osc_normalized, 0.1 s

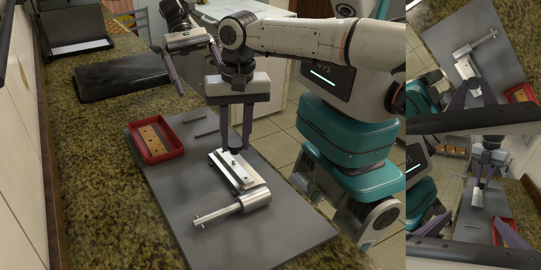R 437 -135 161, -9 74 -67, 99 11 -1, 128. L 442 92 115, 1 0 -100, 97 -25 1, 36. Base. Camera 683 609 543, -25 -78 -58, -94 33 -5

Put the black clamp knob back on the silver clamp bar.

[0.000, 0.000, 0.000, 0.000, 0.000, 0.000, -1.00, 0.000, -0.006, -0.045, 0.000, 0.000, 0.000, 1.00, 0.000, 0.000, 0.000]
